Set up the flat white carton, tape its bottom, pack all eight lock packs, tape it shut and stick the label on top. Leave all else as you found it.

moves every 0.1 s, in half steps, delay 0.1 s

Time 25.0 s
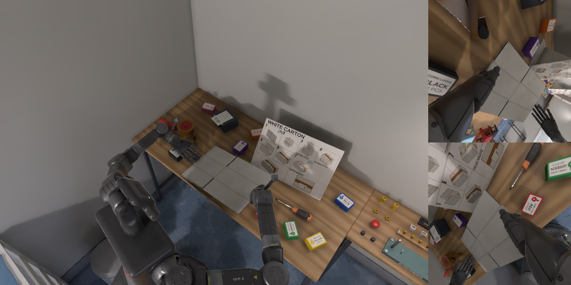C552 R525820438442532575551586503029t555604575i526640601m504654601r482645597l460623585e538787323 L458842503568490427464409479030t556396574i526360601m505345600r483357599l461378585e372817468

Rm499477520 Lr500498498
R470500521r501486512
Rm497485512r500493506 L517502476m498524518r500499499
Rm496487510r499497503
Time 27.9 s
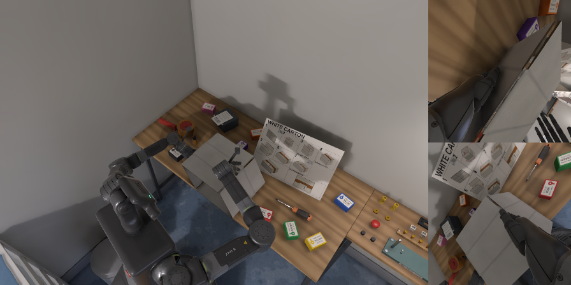C552 R496809464459546579569572493026t555604575i526641601m502648607r483645597l460623585e529774357 L475842485570495428469408476024t556396574i526359600m505356612r482355597l461378585e371822465

R447544546500504490500m502503497e449540562 L468502534471518469500m500497497
R504514491502502497500m501504496 L472500529479512478500t502501501m499495494
R567476427505498503500 L480496518m499497496
R604460392507498505500r499499501 L489494509t500500501m499495494
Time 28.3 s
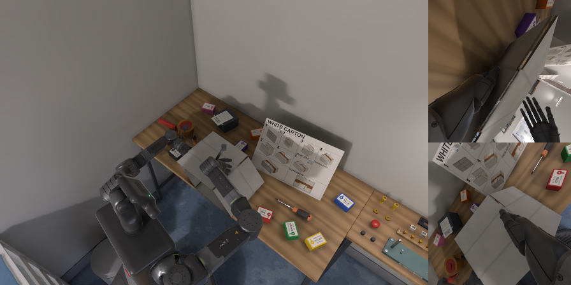C552 R490816471464549579573568491028t555604575i526641601m504653603r483644599l460623585e525779361 L468842493559470425451413497026t557397574i526359600m505352609r482355597l461378585e380823465

R597466395504498505500e564494383 L493492507
R581480415502498504500r498501498e544492404 L493492510
R566486432r498502497e532492417 L493494513
R541492456 Lt501500500m500496495
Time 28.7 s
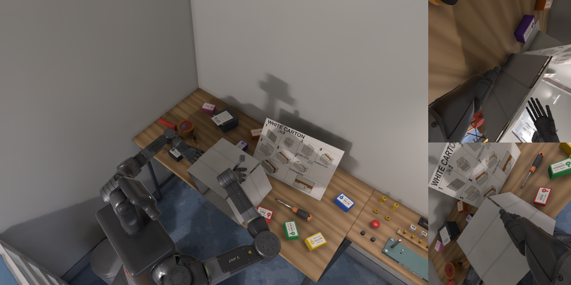C552 R506810454462546580571570494029t555604575i526641600m504654602r483643600l460623585e534778345 L467841494559470425451413496027t556396575i526359600m505351607r482355597l461378585e380823466

R519498477r497504496 L499498502
Rr497504495 Lt499500500
Lt497499500
R503502495r496505494
